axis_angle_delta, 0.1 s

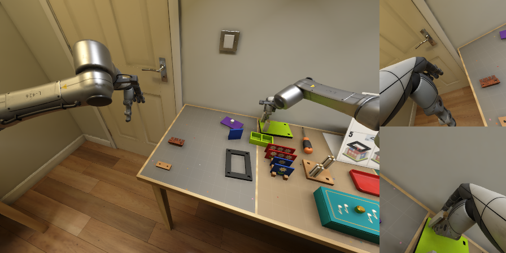R 842 -363 61, 14 -4 -99, 97 -20 14, 17, tips 15 27 134, 16 74 135, 7 47 76, -11 43 69. L 604 241 238, 0 0 -100, -100 0 0, 104, tips 9 10 133, 25 -112 135, 7 -113 135, -11 -113 131. Camera 141 6 565, 75 5 -66, 7 -100 0

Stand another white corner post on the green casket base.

right position: 0.0 0.0 0.8; gripper: 1.7; thumb: 0.0 -0.1 0.0; index: 0.0 0.0 0.0; middle: -0.1 0.1 0.1; ring: 0.0 0.0 0.2
left position: 0.0 0.0 0.0
